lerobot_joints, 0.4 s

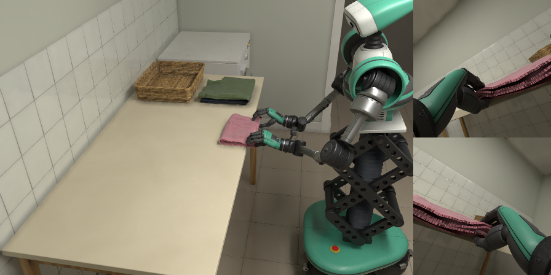R joints 12 33 -55 96 -87 -60 125, 508 -125 12, 88 5 -47, 47 -16 87, 24, tips 15 26 125, 21 65 126, 4 65 126, -12 62 122, -28 70 110. L joints 34 33 -82 92 -73 -73 125, 514 68 13, 88 -9 -46, -47 -11 -88, 16, tips 15 -28 125, 21 -59 126, 4 -60 126, -13 -59 122, -28 -70 110. Torso joints 266. Base. Camera 353 1731 1046, 19 -84 -52, -98 -19 -4
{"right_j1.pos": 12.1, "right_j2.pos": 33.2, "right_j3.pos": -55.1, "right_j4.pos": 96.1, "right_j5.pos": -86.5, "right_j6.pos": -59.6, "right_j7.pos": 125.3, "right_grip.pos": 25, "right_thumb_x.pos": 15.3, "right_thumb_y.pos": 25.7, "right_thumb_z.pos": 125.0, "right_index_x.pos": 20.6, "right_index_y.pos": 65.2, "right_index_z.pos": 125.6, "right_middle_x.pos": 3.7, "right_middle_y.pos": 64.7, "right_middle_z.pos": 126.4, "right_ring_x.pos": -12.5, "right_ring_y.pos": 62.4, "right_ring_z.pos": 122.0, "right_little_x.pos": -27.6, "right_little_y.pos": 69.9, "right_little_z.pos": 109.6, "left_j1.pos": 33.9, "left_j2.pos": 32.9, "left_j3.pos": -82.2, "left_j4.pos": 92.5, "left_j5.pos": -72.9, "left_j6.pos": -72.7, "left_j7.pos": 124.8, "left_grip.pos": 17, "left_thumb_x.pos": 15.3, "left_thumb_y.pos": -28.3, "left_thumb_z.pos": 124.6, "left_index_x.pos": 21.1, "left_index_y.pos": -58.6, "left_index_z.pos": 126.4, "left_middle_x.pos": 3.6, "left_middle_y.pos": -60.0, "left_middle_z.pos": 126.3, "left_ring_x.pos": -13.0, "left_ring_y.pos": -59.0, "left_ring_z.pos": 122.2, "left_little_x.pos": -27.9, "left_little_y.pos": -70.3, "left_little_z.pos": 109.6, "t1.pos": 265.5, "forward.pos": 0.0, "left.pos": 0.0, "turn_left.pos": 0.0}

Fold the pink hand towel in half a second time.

{"right_j1.pos": 12.2, "right_j2.pos": 33.2, "right_j3.pos": -55.1, "right_j4.pos": 96.1, "right_j5.pos": -86.4, "right_j6.pos": -59.5, "right_j7.pos": 125.4, "right_grip.pos": 16, "right_thumb_x.pos": 15.4, "right_thumb_y.pos": 28.8, "right_thumb_z.pos": 124.1, "right_index_x.pos": 20.5, "right_index_y.pos": 57.1, "right_index_z.pos": 124.9, "right_middle_x.pos": 3.6, "right_middle_y.pos": 60.9, "right_middle_z.pos": 124.7, "right_ring_x.pos": -12.7, "right_ring_y.pos": 53.2, "right_ring_z.pos": 121.6, "right_little_x.pos": -27.7, "right_little_y.pos": 60.6, "right_little_z.pos": 109.6, "left_j1.pos": 33.9, "left_j2.pos": 32.8, "left_j3.pos": -82.2, "left_j4.pos": 92.3, "left_j5.pos": -72.8, "left_j6.pos": -72.6, "left_j7.pos": 124.8, "left_grip.pos": 0, "left_thumb_x.pos": 15.4, "left_thumb_y.pos": -35.7, "left_thumb_z.pos": 124.8, "left_index_x.pos": 21.3, "left_index_y.pos": -48.0, "left_index_z.pos": 125.5, "left_middle_x.pos": 4.4, "left_middle_y.pos": -56.3, "left_middle_z.pos": 125.7, "left_ring_x.pos": -12.1, "left_ring_y.pos": -49.6, "left_ring_z.pos": 121.8, "left_little_x.pos": -27.1, "left_little_y.pos": -60.8, "left_little_z.pos": 108.7, "t1.pos": 265.4, "forward.pos": -0.2, "left.pos": 0.0, "turn_left.pos": 0.0}
